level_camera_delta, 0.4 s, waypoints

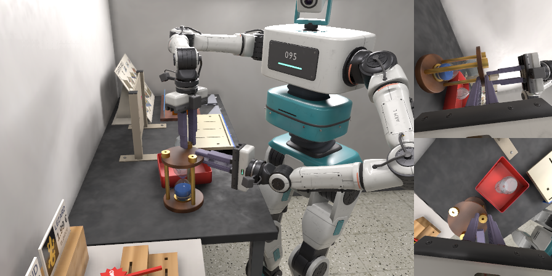R -58 460 964, 0 100 0, 70 0 72, 24. L -19 485 924, -86 0 51, 0 -100 0, 10. Base. Camera 645, 0 42 91, 100 0 0

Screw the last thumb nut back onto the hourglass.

R500502500500543500515 L500500500500500501491 B500500500
